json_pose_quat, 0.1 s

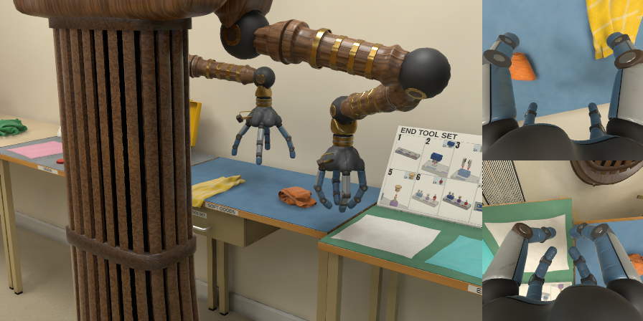R 380 -378 242, 0 0 -100, 77 64 0, 44, tips 0 -32 179, 32 0 179, 0 32 179, -32 0 179. L 613 63 283, 0 0 -100, -45 90 0, 195, tips 0 111 178, 111 0 179, 0 -109 179, -110 0 179. Base. Camera -1061 -1095 795, 77 58 -26, 60 -80 0
{"right": {"position": [0.380, -0.378, 0.242], "rotation": [0.001, -0.425, -0.905, 0.001], "gripper": 0.044, "thumb": [0.000, -0.032, 0.179], "index": [0.032, 0.000, 0.179], "middle": [0.000, 0.032, 0.179], "ring": [-0.032, 0.000, 0.179]}, "left": {"position": [0.613, 0.063, 0.283], "rotation": [0.002, -0.229, 0.973, 0.000], "gripper": 0.195, "thumb": [0.000, 0.111, 0.178], "index": [0.111, 0.000, 0.179], "middle": [0.000, -0.109, 0.179], "ring": [-0.110, 0.000, 0.179]}, "base": [0.000, 0.000, 0.000]}

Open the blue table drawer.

{"right": {"position": [0.381, -0.379, 0.241], "ring": [-0.031, 0.000, 0.179]}, "left": {"position": [0.614, 0.062, 0.282], "thumb": [0.000, 0.110, 0.178], "index": [0.110, 0.000, 0.179], "middle": [0.000, -0.110, 0.178]}, "base": [-0.010, 0.006, 0.010]}
